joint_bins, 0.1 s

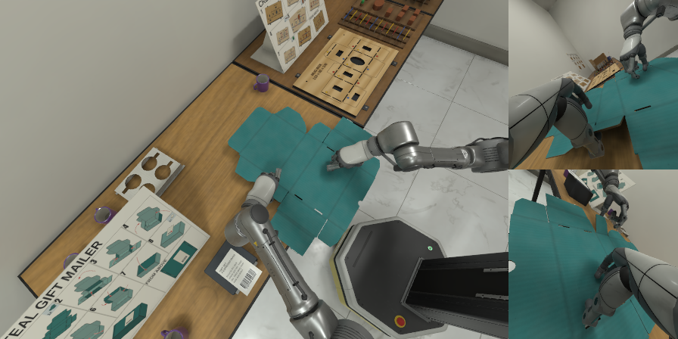R joints 6 15 -37 116 12 -69 -3, 508 -63 736, 14 -1 -99, 70 70 9, 29, tips 14 19 123, 17 82 123, 7 47 80, -11 44 72. L joints 34 34 -26 78 103 -61 -68, 662 145 787, 9 -47 -88, -17 86 -48, 31, tips 14 -18 122, 16 -83 123, 7 -47 80, -10 -44 71. Torso joints 719. Base. Camera 528 393 1548, 27 -31 -91, -81 -58 -4

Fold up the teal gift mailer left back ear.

131 128 130 127 136 122 130 96 128 128 128 128 128 128 128 128 128 128 128 128 133 127 123 126 125 125 136 73 128 128 128 128 128 128 128 128 128 128 128 128 128 128 128 128
